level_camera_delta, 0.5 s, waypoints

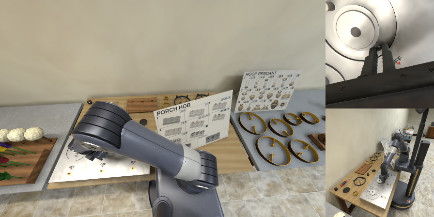R -359 698 161, 0 100 0, 90 0 -43, 12. Base. Camera 778, 0 81 59, 100 0 0

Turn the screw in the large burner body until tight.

R508500502499364500500 B500500500
